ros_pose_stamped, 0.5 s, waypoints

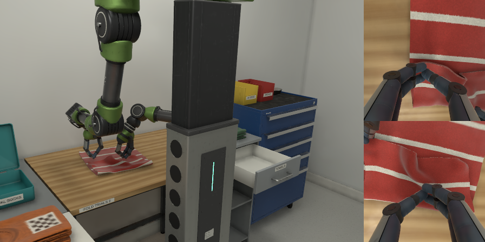R 404 22 863, 27 -4 -96, 10 -99 7, 0, tips 0 -3 144, 12 4 146, -12 6 146. L 514 125 853, 0 0 -100, -18 -98 0, 0, tips 0 3 144, 12 -5 146, -12 -4 146. Base. Camera -925 799 1497, 73 -63 -28, -65 -76 3
right_pose: {position: {x: 0.4040, y: 0.0216, z: 0.8634}, orientation: {x: 0.989, y: 0.054, z: 0.137, w: 0.030}}
right_gripper: {position: 0.0000}
right_thumb: {thumb_x: 0.0000, thumb_y: -0.0026, thumb_z: 0.1437}
right_index: {index_x: 0.0115, index_y: 0.0042, index_z: 0.1461}
right_middle: {middle_x: -0.0115, middle_y: 0.0056, middle_z: 0.1456}
left_pose: {position: {x: 0.5138, y: 0.1250, z: 0.8530}, orientation: {x: 0.996, y: -0.090, z: -0.002, w: 0.002}}
left_gripper: {position: 0.0000}
left_thumb: {thumb_x: 0.0000, thumb_y: 0.0034, thumb_z: 0.1437}
left_index: {index_x: 0.0115, index_y: -0.0047, index_z: 0.1456}
left_middle: {middle_x: -0.0115, middle_y: -0.0043, middle_z: 0.1458}
base: {forward: 0.0000, left: 0.0000, turn_left: 0.000}

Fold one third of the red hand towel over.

right_pose: {position: {x: 0.4578, y: -0.0187, z: 0.8457}, orientation: {x: 0.997, y: -0.074, z: 0.013, w: 0.001}}
right_thumb: {thumb_x: 0.0000, thumb_y: -0.0031, thumb_z: 0.1440}
right_index: {index_x: 0.0115, index_y: 0.0036, index_z: 0.1456}
right_middle: {middle_x: -0.0115, middle_y: 0.0066, middle_z: 0.1459}
left_pose: {position: {x: 0.5036, y: 0.1232, z: 0.8413}, orientation: {x: 0.996, y: -0.090, z: -0.002, w: 0.002}}
left_thumb: {thumb_x: 0.0000, thumb_y: 0.0036, thumb_z: 0.1439}
left_index: {index_x: 0.0115, index_y: -0.0050, index_z: 0.1459}
left_middle: {middle_x: -0.0115, middle_y: -0.0039, middle_z: 0.1459}
